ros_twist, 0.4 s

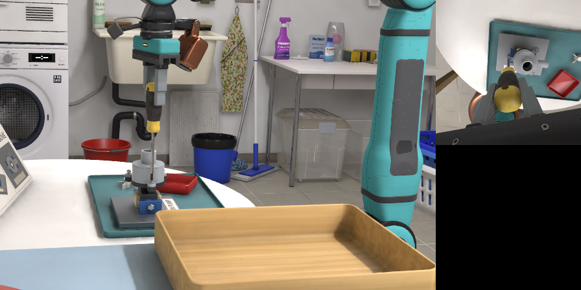R 598 7 981, 0 0 -100, 32 -95 0, 31. Camera 874 1430 1217, -27 -94 -22, -96 27 5

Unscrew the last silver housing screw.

twist: {linear: {x: -0.001, y: -0.001, z: -0.013}, angular: {x: 0.00, y: 0.00, z: 0.50}}
gripper: {position: 0.023}
